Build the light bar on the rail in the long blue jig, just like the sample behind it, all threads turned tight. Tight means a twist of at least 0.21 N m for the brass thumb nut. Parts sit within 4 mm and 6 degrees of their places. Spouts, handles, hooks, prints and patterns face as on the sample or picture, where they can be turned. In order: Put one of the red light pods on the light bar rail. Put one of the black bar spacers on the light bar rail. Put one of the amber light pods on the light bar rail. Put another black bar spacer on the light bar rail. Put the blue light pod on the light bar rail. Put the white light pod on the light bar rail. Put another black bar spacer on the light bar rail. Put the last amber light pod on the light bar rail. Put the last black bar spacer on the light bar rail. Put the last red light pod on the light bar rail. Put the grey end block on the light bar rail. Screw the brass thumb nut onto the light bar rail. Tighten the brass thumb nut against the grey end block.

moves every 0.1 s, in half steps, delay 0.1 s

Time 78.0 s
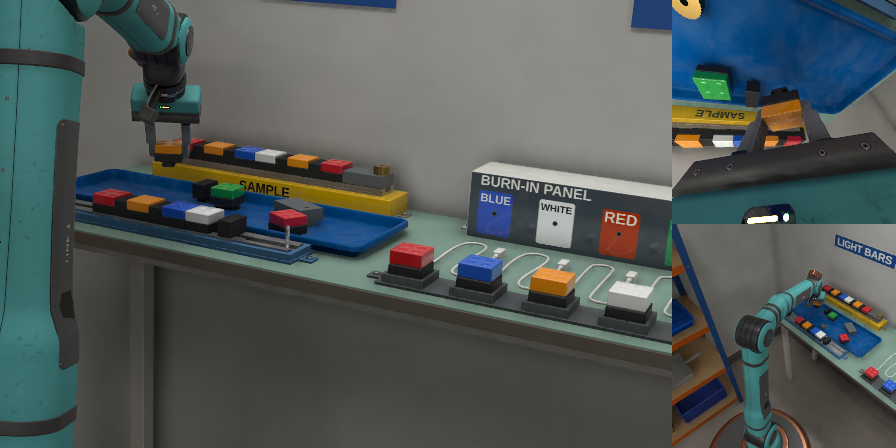C515 R434594684496588547400500492045

R573494393500450500500
R573496393500450500500
R573496391500450500500
R575496390498450500500
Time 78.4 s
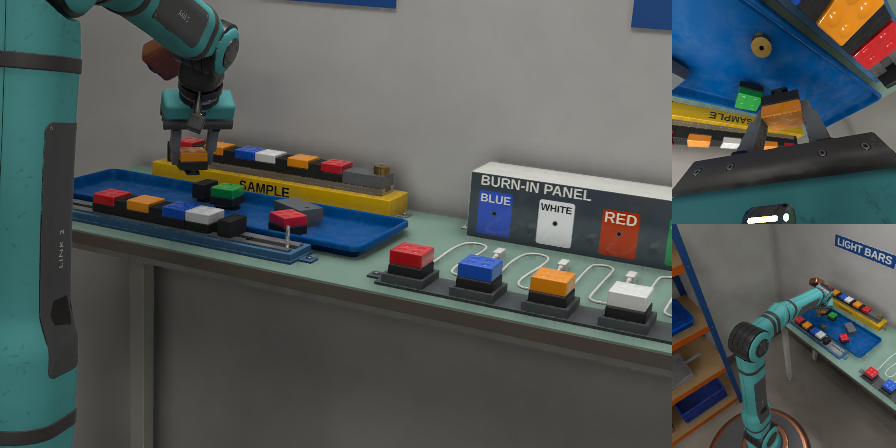C515 R444593670485588545405499469045

R575496390498450498500
R575496390498452498500
R575496390500452498500
R575496390498450500500
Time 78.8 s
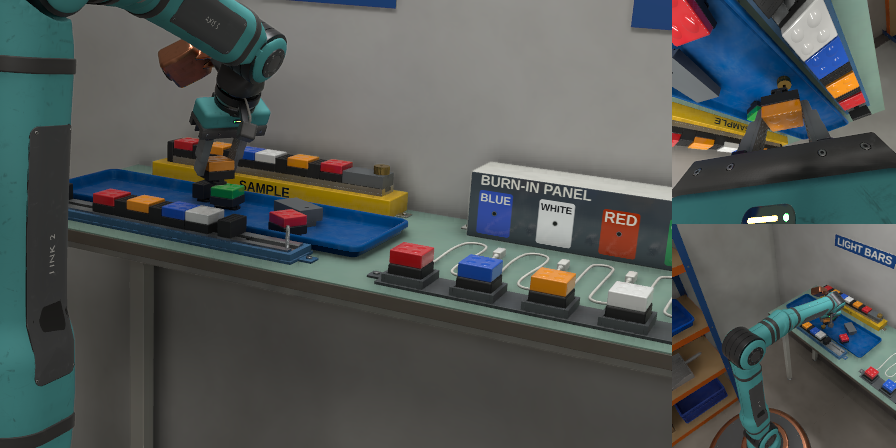C515 R455593654474588539417500445045

R575502390498450500500
R575510390498450500500
R570518397498452498500
R560528409498456498500
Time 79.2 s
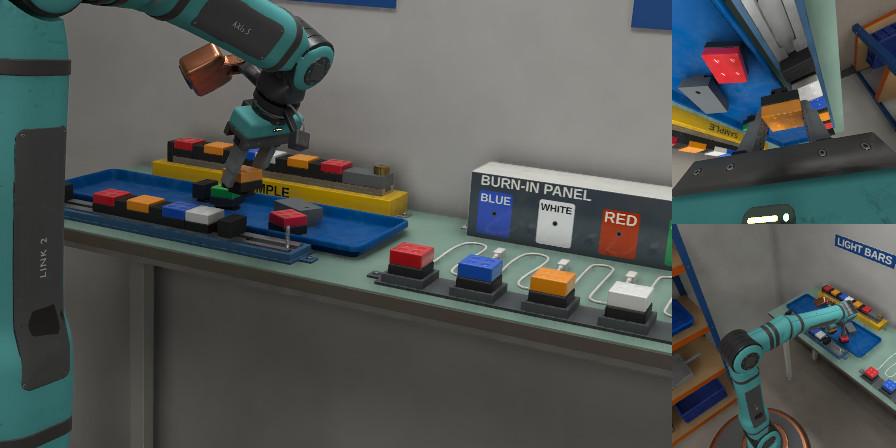C515 R469593635463588530437500423045

R544528433498464498500
R527522458
hold
hold
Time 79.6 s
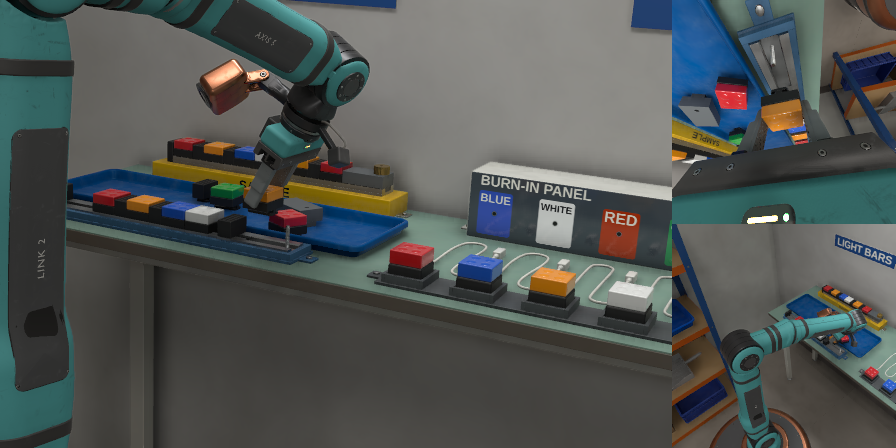C515 R477597623458588522454500411045

hold
R500498498500498500500
hold
hold
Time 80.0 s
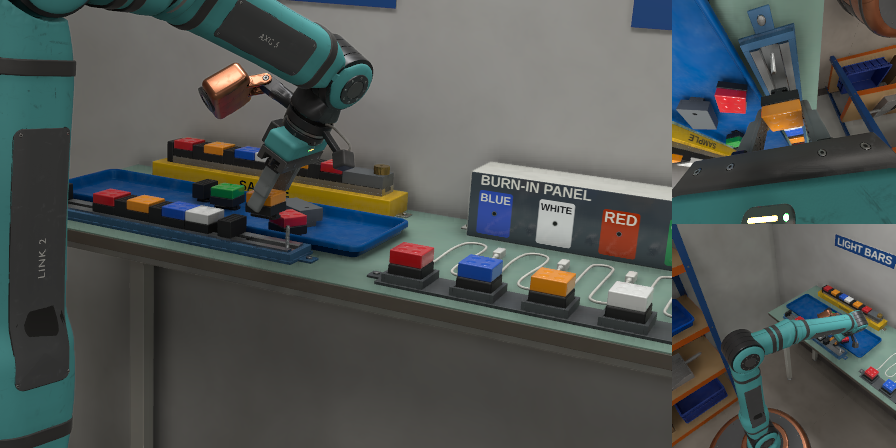C515 R477598622458588521455500410045

hold
hold
hold
R496498499
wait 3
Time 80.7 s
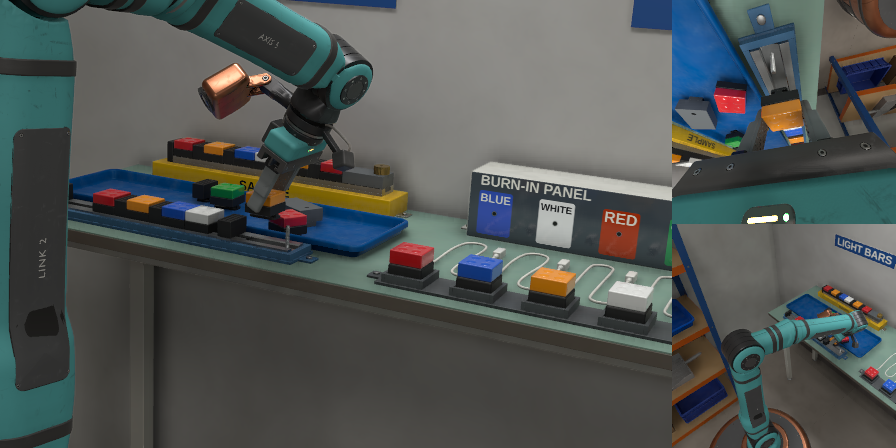C515 R477598622458588521456500410045

hold
R498516500
R498536500
R498552500
R498554500
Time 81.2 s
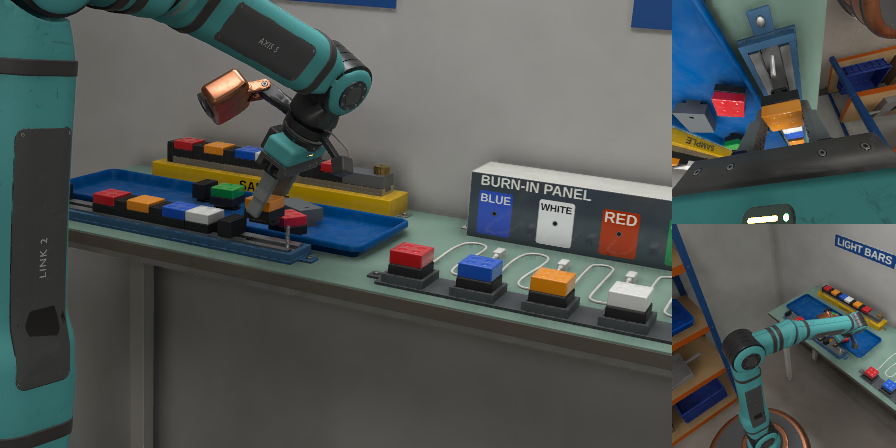C515 R477600623458588521456500410045

R498546498
R498534498
R498522498
R496512499
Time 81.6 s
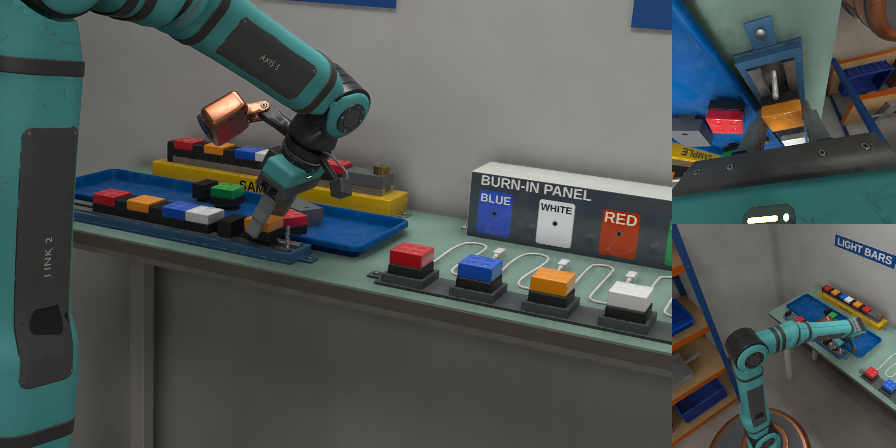C515 R477608623458588521456500410045

R489504504
R478500510
R457500520
R442500527
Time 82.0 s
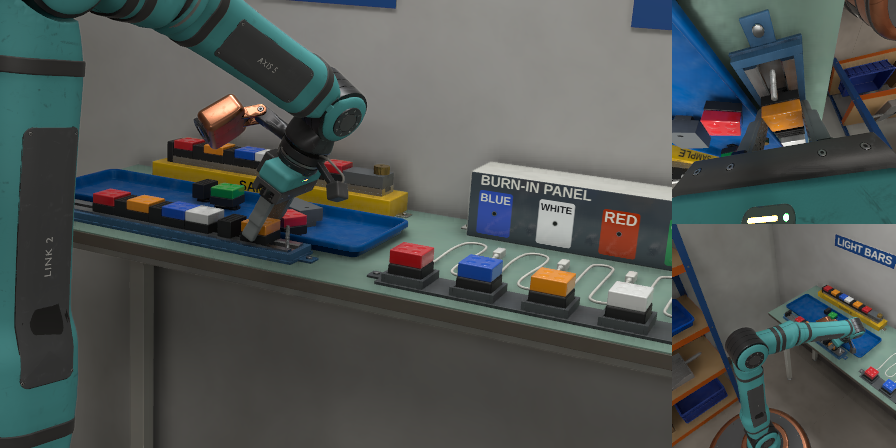C515 R475609624458588521456500410045

R438500528
R444500525
R463500517
hold
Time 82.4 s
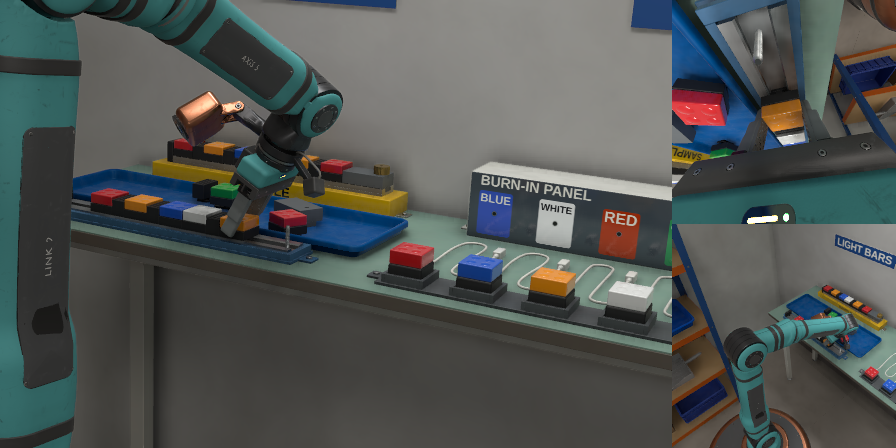C515 R467609628458588521456500410045

hold
hold
hold
R496500499500500500510
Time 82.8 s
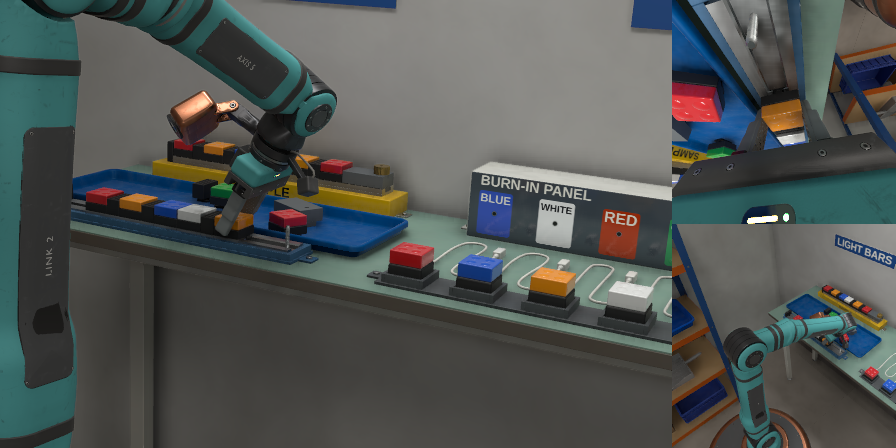C515 R465609629458588521456500410045

R496500499500500500509
R498500498
hold
R502496498
R506486497
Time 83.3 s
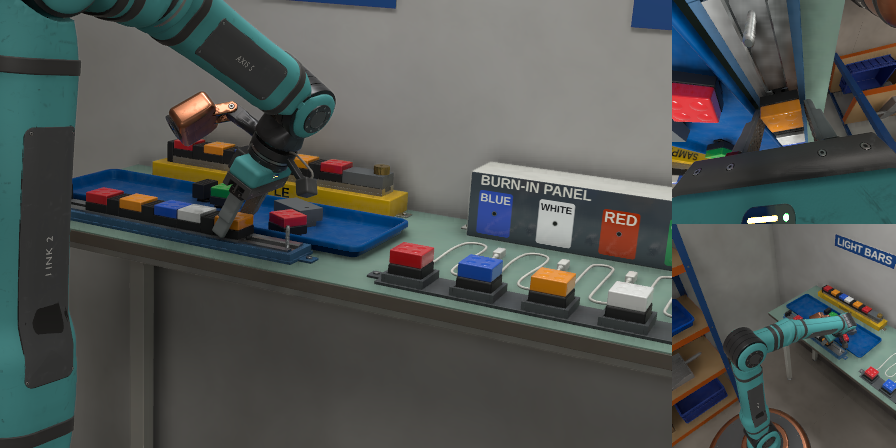C515 R465610629458588521456500410054

R509474494
R518456488
R522444488500502500500
R516442499500510500500
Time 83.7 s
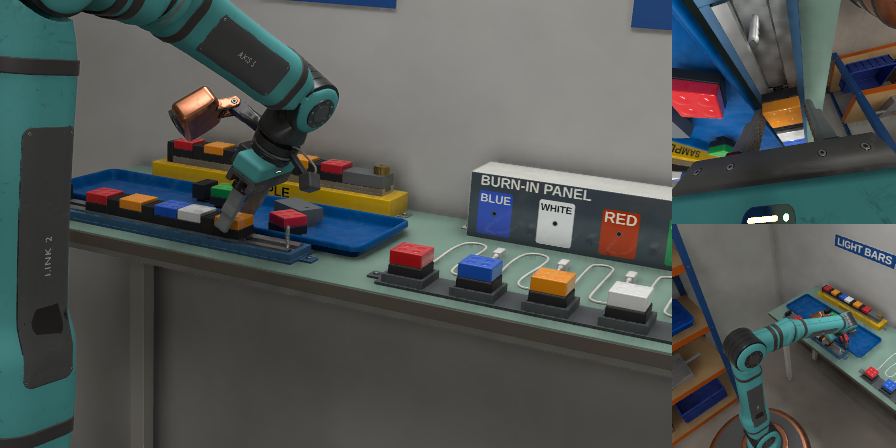C515 R466607628458588521456500410054

R505450515500522500484
R491462536500534500500
R481476552500542500500
R473486564500548500500
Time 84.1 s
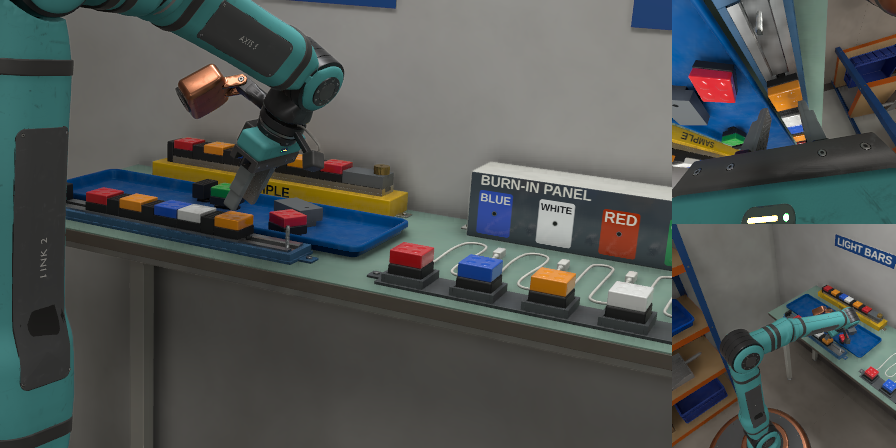C515 R468599630460588524448499415038

R471492571500550500500
R471494575502550500500
R469496575502550500500
R469496575502550500500
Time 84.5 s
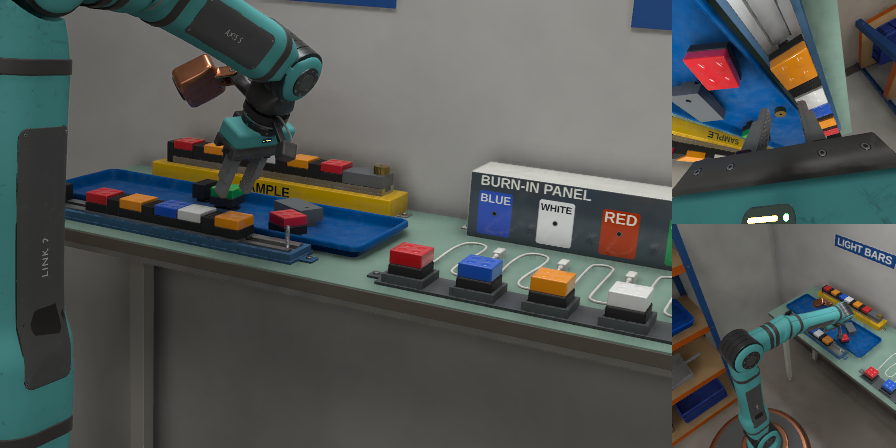C515 R464598639466588532430499429038

R469496575502550500500
R471496575502550500500
R471496575502550500500
R471496573502550500500
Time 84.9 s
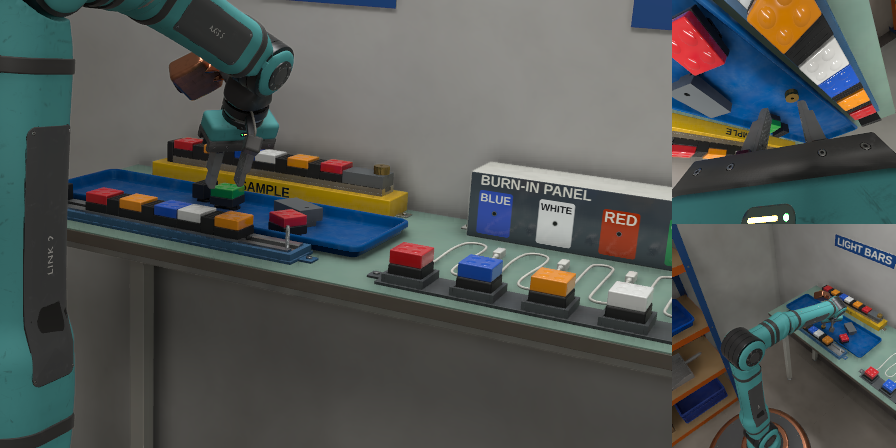C515 R460597650476589540413499450038

R471496573504550499500
R471496573504550499500
R471496573502550500500
R471496573502550500500
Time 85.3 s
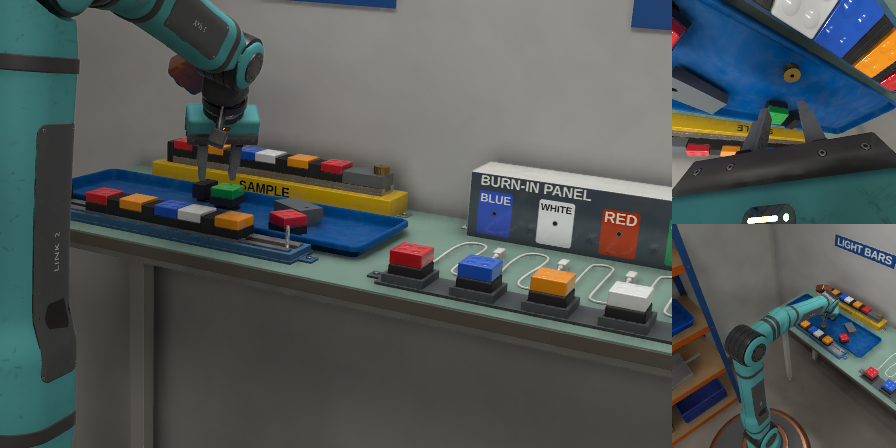C515 R455597663489589545402499478038

R471496571502550500500
R473494570502550500500
R473496570502550500500
R473500570502552500500
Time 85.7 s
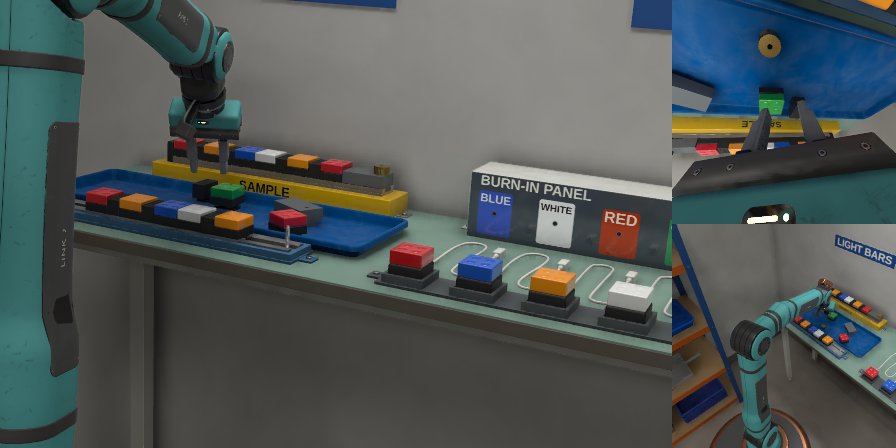C515 R450597675502589546400500505038

R472508568502550500500
R477514559502548500500
R482518546502542500500
R487512529502530500500
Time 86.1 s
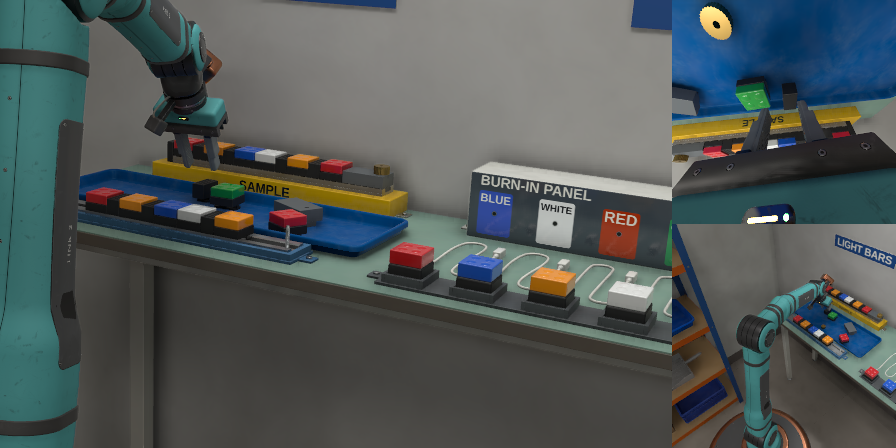C515 R446599686515589544405500532038

hold
R499500504
hold
hold
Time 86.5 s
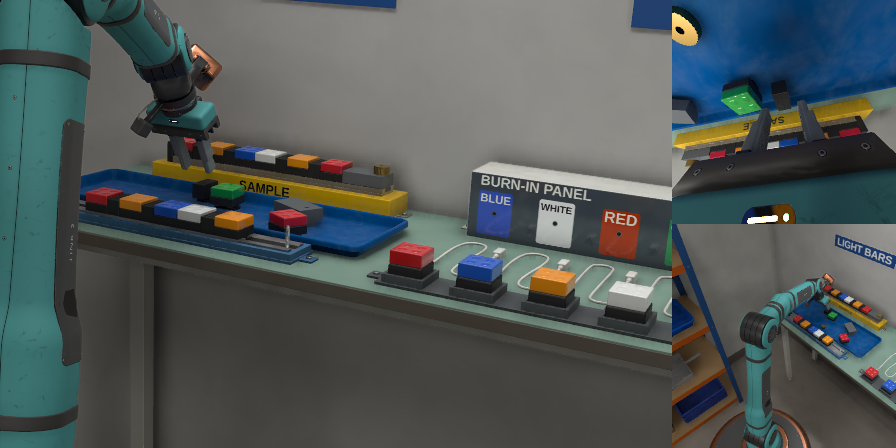C515 R444600689520588542410500544038

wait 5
R502496498
hold
hold
R507516505
R512536512
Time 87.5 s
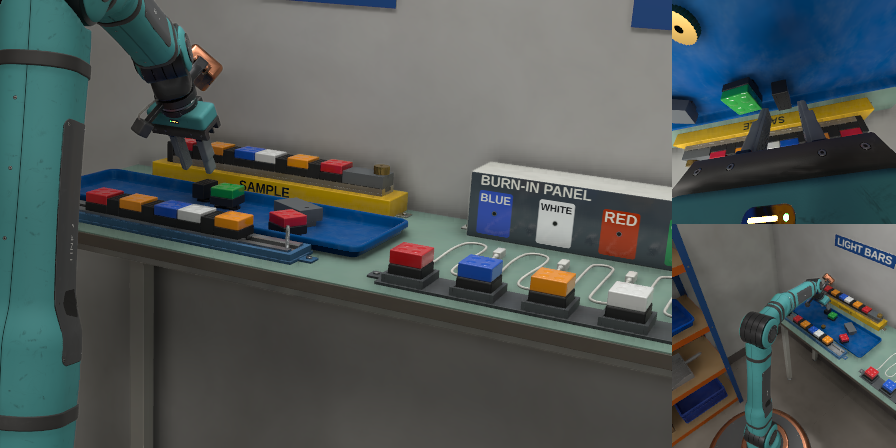C515 R445600690521588542410500544038

R515550517
R514550520
R511536514
R508522509
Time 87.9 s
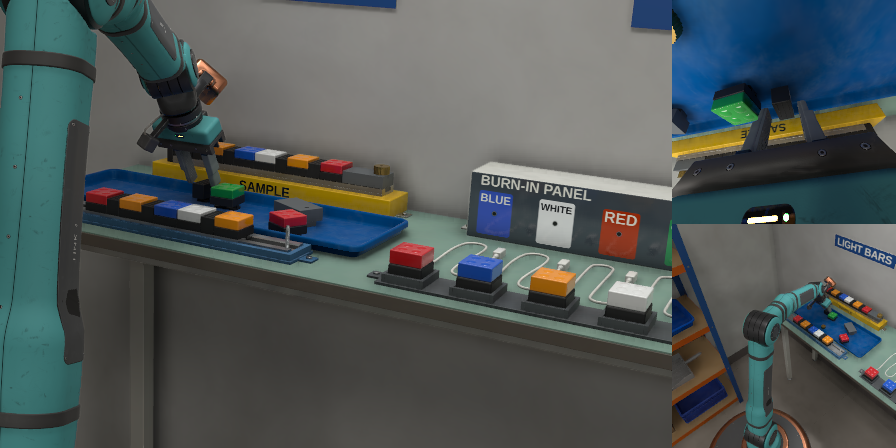C515 R447608692521588542410500544038

hold
hold
hold
R500498498500502500462
hold
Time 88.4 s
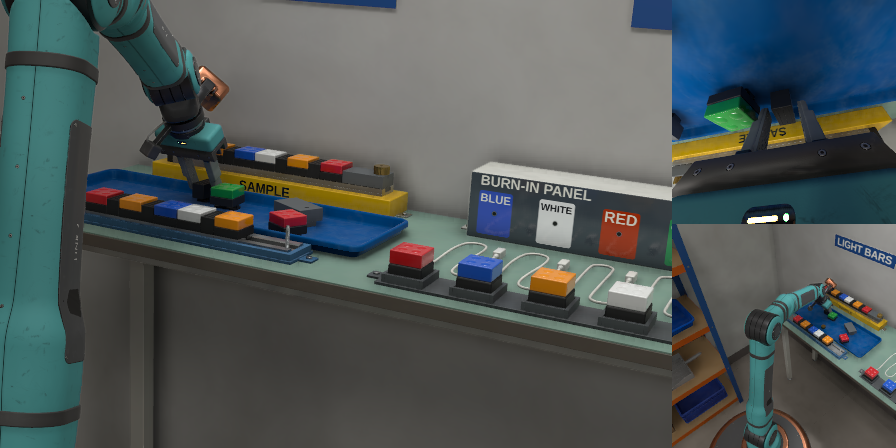C515 R447610693521588542410500544038

hold
hold
R502488498
R502474498
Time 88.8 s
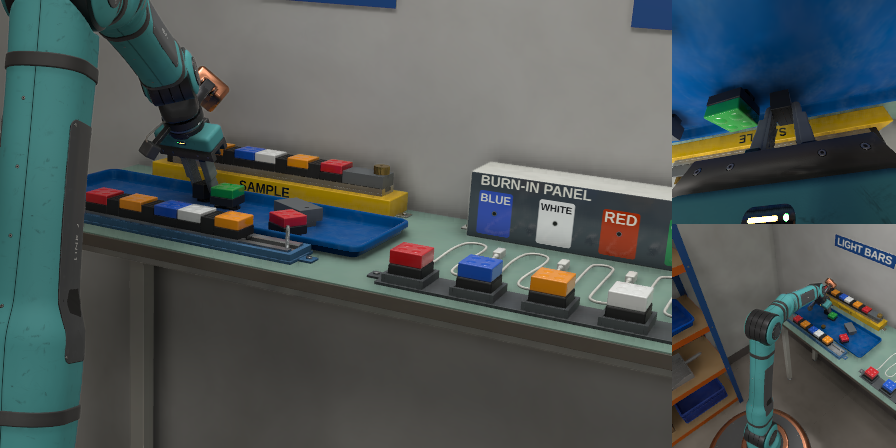C515 R447610694521588542411500545023

R502450498
R500426498
R504414489
R513418471
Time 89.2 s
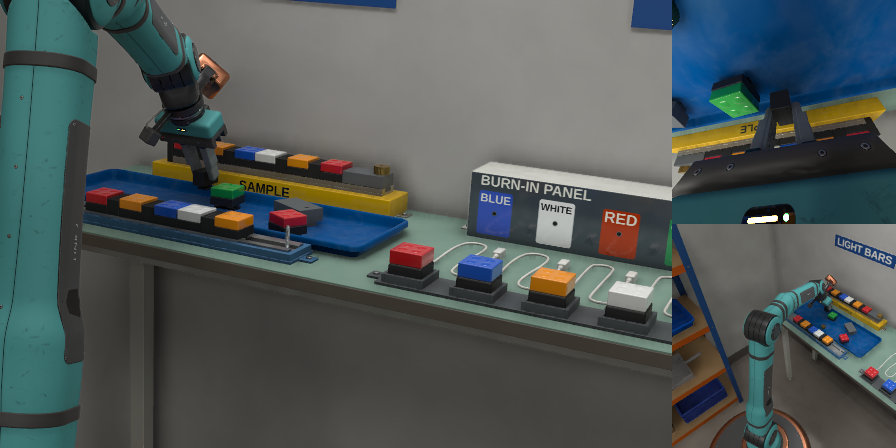C515 R447603693521588542411500545023

R524434445
R537454416
R547472393
R554482378
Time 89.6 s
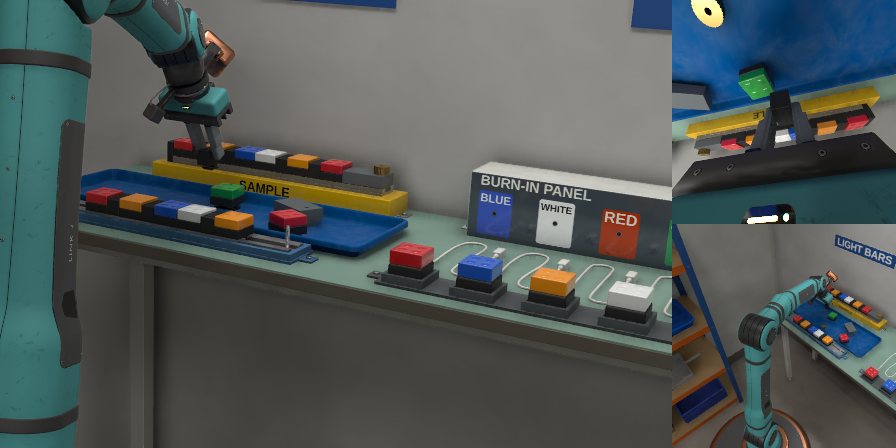C515 R450594687521588542410500545023

R557490369
R558494367
R558496365
R558496365
